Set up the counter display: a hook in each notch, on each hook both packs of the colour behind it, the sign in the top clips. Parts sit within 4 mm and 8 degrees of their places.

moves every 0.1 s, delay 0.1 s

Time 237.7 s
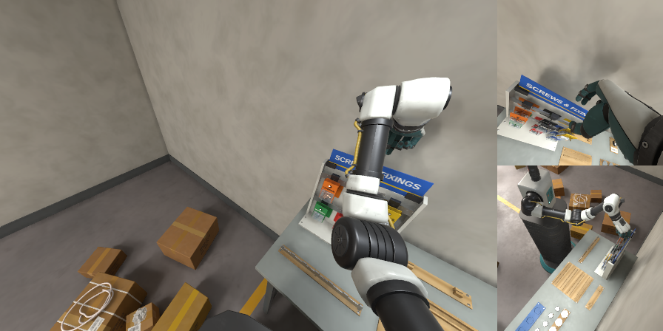C537 R603571362505600504573494568045t515517624i524577626m506577625r490540566l479539559e555580295

hold
hold
hold
hold
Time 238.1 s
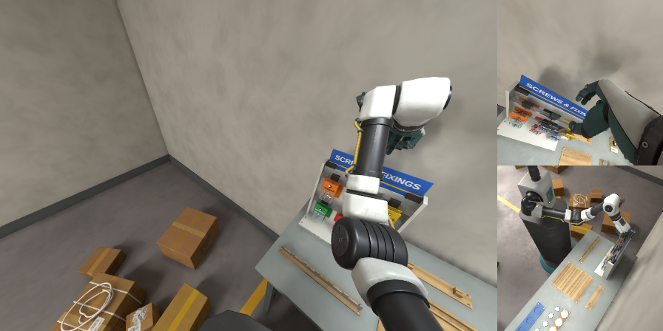C537 R603571362505600504573494568045t515517624i524577626m506577625r490540566l479539559e555580295

done
